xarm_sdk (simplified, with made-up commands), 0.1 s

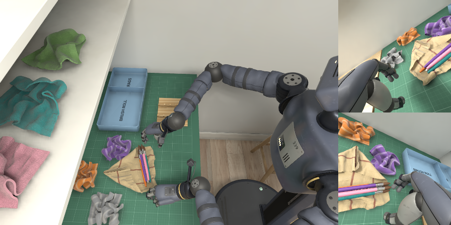R 616 -153 864, 3 9 -100, 92 -40 -1, 56, tips 14 11 124, 24 82 125, 7 83 125, -10 40 66, -22 39 60. L 569 94 853, 27 -6 -96, -96 -9 -26, 43, tips 15 -18 125, 24 -76 125, 6 -76 125, -10 -40 66, -22 -39 60. Base. Camera 513 447 1840, 3 -63 -78, -100 -4 0
right.set_servo_cartesian([615.7, -153.0, 864.2, -179.5, -5.5, 66.5])
right.set_gripper_position(496)
right.move_thumb(14.5, 11.5, 124.0)
right.move_index(23.8, 82.3, 125.0)
right.move_middle(6.6, 82.7, 125.1)
right.move_ring(-10.1, 40.1, 66.4)
right.move_little(-21.7, 38.8, 59.7)
left.set_servo_cartesian([569.0, 94.5, 852.7, -164.8, -4.7, -86.2])
left.set_gripper_position(382)
left.move_thumb(15.0, -17.7, 124.5)
left.move_index(23.6, -75.9, 125.3)
left.move_middle(6.3, -76.0, 125.3)
left.move_ring(-9.8, -40.0, 65.7)
left.move_little(-21.6, -39.4, 59.7)
base.move(0.0, 0.0, 0.0)

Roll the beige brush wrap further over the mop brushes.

right.set_servo_cartesian([625.5, -153.6, 861.8, -176.6, -5.6, 58.3])
right.set_gripper_position(538)
right.move_thumb(15.5, 8.9, 123.9)
right.move_index(23.8, 84.7, 125.0)
right.move_middle(6.6, 85.3, 125.1)
right.move_ring(-10.2, 40.3, 65.6)
right.move_little(-21.5, 38.7, 59.7)
left.set_servo_cartesian([569.0, 94.5, 852.6, -164.8, -4.8, -86.2])
left.set_gripper_position(383)
left.move_thumb(15.1, -18.1, 124.5)
left.move_index(23.6, -76.1, 125.3)
left.move_ring(-9.9, -40.0, 65.9)
left.move_little(-21.4, -39.4, 59.7)
